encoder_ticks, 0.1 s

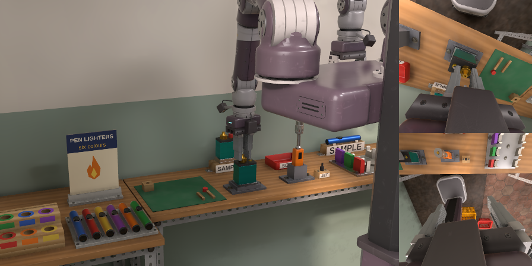R joints 15 6 27 131 0 16 -15, 294 -252 1126, 0 0 -100, 0 -100 0, 94. L joints -26 61 26 73 0 20 -153, 444 4 909, 0 0 -100, -1 100 0, 23. Torso joints 904. Base. Camera -730 900 1408, 81 -51 -28, -54 -84 0
2219,2117,2351,3540,2047,2232,1878,94,1755,2747,2341,2879,2048,2271,302,23,904,0,0,2048

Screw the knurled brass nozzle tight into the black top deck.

2219,2117,2351,3540,2047,2232,1878,94,1755,2748,2341,2877,2048,2274,132,12,904,0,0,2048
